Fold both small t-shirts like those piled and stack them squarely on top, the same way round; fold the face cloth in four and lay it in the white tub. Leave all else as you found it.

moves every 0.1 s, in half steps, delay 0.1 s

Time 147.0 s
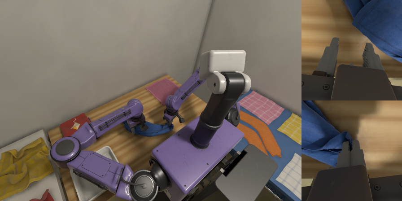C547 R532705387499600500568500574004e594601415 L480693366500600500589500545044e426627304

L494538525503522499500
L494544527503526499497
L496548528501526498500
L497546522500522500500e501540517
L497542518500516500500
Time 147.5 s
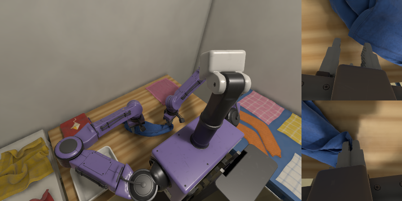C547 R532705387500600500568500574004e594601415 L479701371501600500595499531038e426634307

L498538512
L498536508
L499534504
L499528504
L499520502
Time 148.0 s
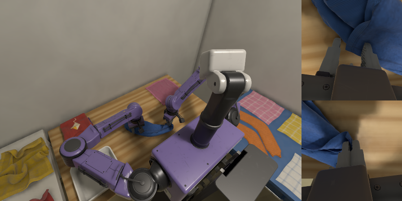C547 R532706387499600500568500574004e594601415 L479709373501600500597499526038e427639309

hold
L498504499502500501490
L498502499500500500490
L498502499500500500497
L498500499
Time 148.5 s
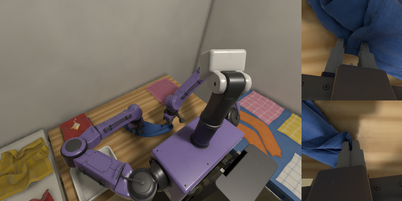C547 R532705387499600500568500574004e594601415 L478711373501600501597499526026e427639309

L496500499500500500495
hold
L496500499500500500494
hold
L498500499500500500495
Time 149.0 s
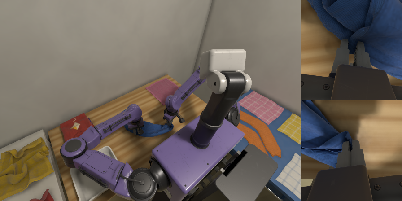C547 R532705387499600500568500574004e594601415 L478711373501600500597499526014e426639309

L498500499
L496500499500500500497
hold
L496500499
hold
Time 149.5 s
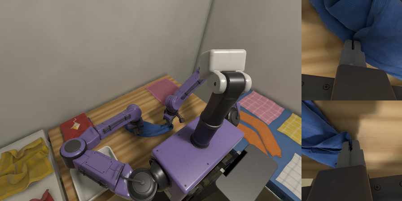C547 R532705387499600500568500574004e594601415 L477711373501600500597499526002e426639308

hold
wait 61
R497492501500498500500 L499490497500498500500
R497484503500494500500 L497482495
R492474506500490500500 L495470490502496501500e495486484
R491468508502488501500 L495462490e493486481
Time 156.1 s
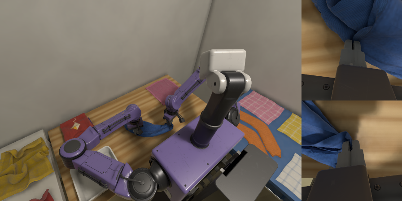C547 R532704387499600500566500575004e595600415 L477709373501600500596499527002e426638307

R489462509502488501500 L493454489504496501500
R486456510501486503500 L491448489
R486454512501486503500 L491444489504496501500
R486450512503484503500 L489442488504496501500
R486448512503484503500e525496493 L491440489504496501500e496472478
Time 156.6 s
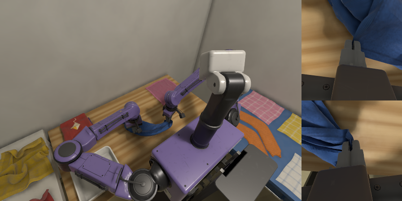C547 R529696389498600501559500581004e599599413 L475699370500600503596499529002e424632302

R484446512503484505500e525498495 L490438491504496501500e497474476
R484444512503484505500e525498495 L490436491505496504500e499474477
R483442514505484506500e523494493 L489434495505496504500
R481438513505482506500 L487432494505494504500
R479434514504482508500 L487428496508494502500
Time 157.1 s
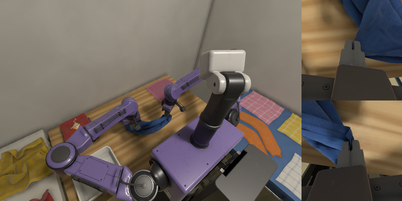C547 R526684392495600503549500587004e604598411 L473686369498600507595500532002e424627297

R476428516504482508500 L486424498508496502500
R476424516502484507500 L485420500508496502500
R476420518504484508500 L485416500508496502500e505470478
R476418518504484508500 L483414501508496502500
R475416520503484509500e511496493 L483412501508496502500
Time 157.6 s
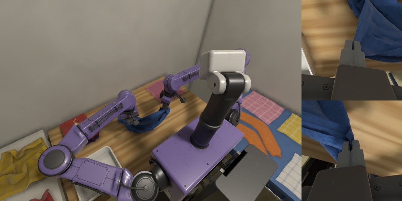C547 R521669395489599504538500592004e608596409 L470670368496599512594499535002e425619292

R473414519503486509500e506496494 L482410503509496505500
R473414519503486509500e504496495 L482410505509498505500
R473414519503486509500 L482410505509498505500
R473414519503488509500 L482410505509498505500
R473414519503490509500 L482412505509498505500
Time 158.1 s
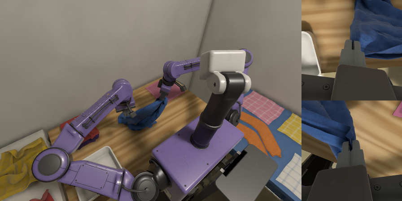C547 R517653398483598505529500596004e609595408 L467653369494598518593499537002e426614289

R473416519503490509500 L482414505509498505500e511472491
R476418518503492511500 L484416505510500503500e511476493
R476418518503492511500 L483418507511500504500e512478495
R475418520502494513500 L481416509513500506500e513476493
R475414521502494515500 L480414511515500507500e514476494
